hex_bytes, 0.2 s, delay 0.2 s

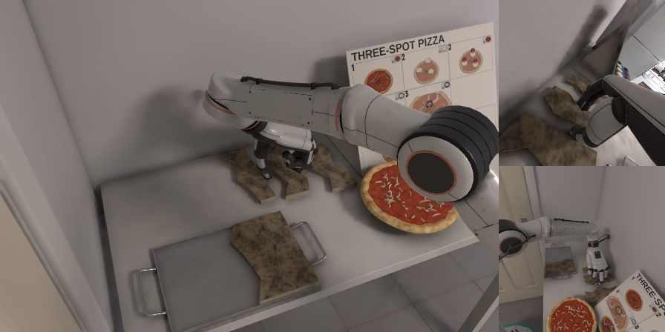R 73 705 759, 1 100 1, 92 -2 39, 53, tips 21 30 176, 34 104 178, 9 104 178, -14 57 94, -30 55 85. Base. Camera 726, -1 68 74, 100 1 0

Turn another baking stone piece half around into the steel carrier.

800800800800800800A857FF83F7FF8007CF8008007B4800800800800800800800800800800
